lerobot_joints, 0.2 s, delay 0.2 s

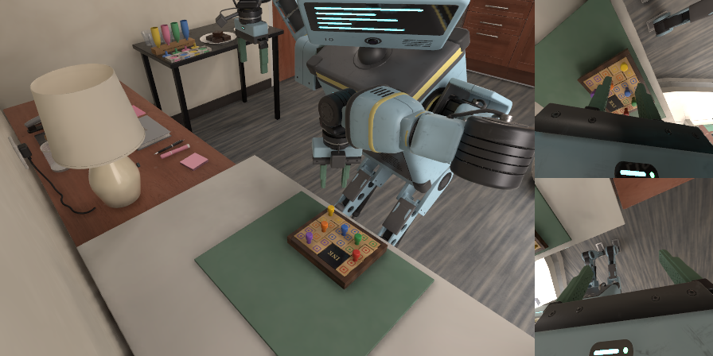R joints 31 131 36 122 142 -92 46, 325 -285 337, 0 0 -100, 0 -100 0, 110. L joints 148 37 -101 132 -70 80 146, 351 126 155, -1 1 -100, -82 58 1, 41. Torso joints 350. Base. Camera 833 611 714, -40 -67 -63, -84 54 -5
{"right_j1.pos": 30.7, "right_j2.pos": 130.6, "right_j3.pos": 35.8, "right_j4.pos": 121.6, "right_j5.pos": 141.7, "right_j6.pos": -91.8, "right_j7.pos": 46.2, "right_grip.pos": 100, "left_j1.pos": 148.4, "left_j2.pos": 37.1, "left_j3.pos": -101.4, "left_j4.pos": 131.9, "left_j5.pos": -69.7, "left_j6.pos": 80.3, "left_j7.pos": 145.5, "left_grip.pos": 37, "t1.pos": 350.3, "forward.pos": 0.0, "left.pos": 0.0, "turn_left.pos": 0.0}

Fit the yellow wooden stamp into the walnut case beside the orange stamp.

{"done": true}
